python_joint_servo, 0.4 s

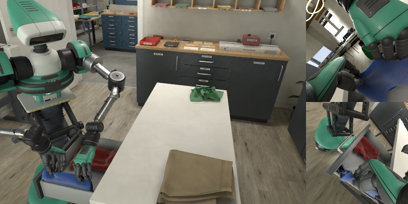R joints 74 48 -75 93 91 -78 -86, 501 -180 788, 28 -19 -94, -53 79 -32, 3, tips 15 37 125, 22 54 125, 3 57 127, -13 49 122, -28 50 109. L joints 82 17 -95 73 60 -22 13, 614 -102 785, 25 -19 -95, -53 80 -30, 5, tips 18 -31 125, 22 -52 126, 9 -51 128, -13 -47 122, -28 -49 109. Torso joints 208. Base. Camera 1314 -346 1520, -65 60 -47, 67 74 2
right.servo_j([1.299, 0.841, -1.317, 1.628, 1.587, -1.358, -1.509])
right.gripper.move(0.003)
right.move_thumb(0.015, 0.037, 0.125)
right.move_index(0.022, 0.054, 0.125)
right.move_middle(0.003, 0.057, 0.127)
right.move_ring(-0.013, 0.049, 0.122)
right.move_little(-0.028, 0.050, 0.109)
left.servo_j([1.427, 0.301, -1.662, 1.268, 1.050, -0.376, 0.219])
left.gripper.move(0.005)
left.move_thumb(0.018, -0.031, 0.125)
left.move_index(0.022, -0.052, 0.126)
left.move_middle(0.009, -0.051, 0.128)
left.move_ring(-0.013, -0.047, 0.122)
left.move_little(-0.028, -0.049, 0.109)
torso.move(0.208)
base.move(0.000, 0.000, 0.000)

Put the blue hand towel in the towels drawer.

right.servo_j([1.288, 0.828, -1.340, 1.705, 1.514, -1.332, -1.415])
right.gripper.move(0.000)
right.move_thumb(0.019, 0.071, 0.108)
right.move_index(0.019, 0.038, 0.117)
right.move_middle(0.005, 0.043, 0.120)
right.move_ring(-0.012, 0.048, 0.122)
left.servo_j([1.373, 0.399, -1.627, 1.376, 0.935, -0.350, 0.280])
left.gripper.move(0.000)
left.move_thumb(0.020, -0.068, 0.109)
left.move_index(0.019, -0.029, 0.116)
left.move_middle(0.005, -0.038, 0.120)
left.move_ring(-0.012, -0.047, 0.121)
base.move(0.000, 0.000, -0.001)
